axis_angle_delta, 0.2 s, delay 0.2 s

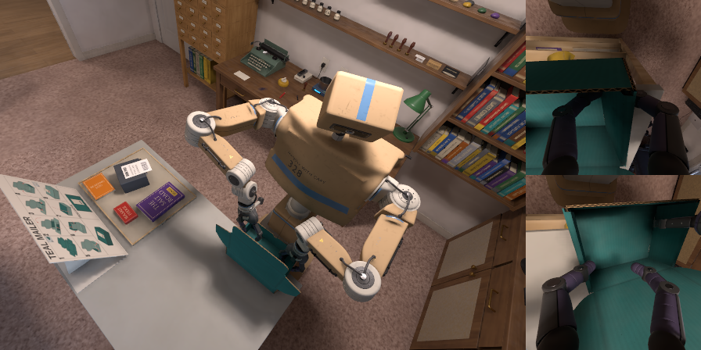R 329 -53 1026, 9 34 -94, 3 94 34, 53, tips 0 -35 146, 0 35 147. L 282 133 927, 15 1 -99, -7 100 0, 32, tips 0 25 145, 0 -24 145. Base. Camera 677 128 1932, -53 -30 -79, -64 75 15

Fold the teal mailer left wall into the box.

right position: -0.5 -2.4 1.0; rotation: -0.96 -0.28 0.04 1.9; gripper: 6.1; thumb: 0.0 -0.4 0.0; index: 0.0 0.5 0.0
left position: -0.1 0.5 -0.5; rotation: 0.99 0.15 0.01 3.4; gripper: 1.0; thumb: 0.0 -1.2 -0.2; index: 0.0 1.4 -0.2
base: 0.0 0.0 0.0
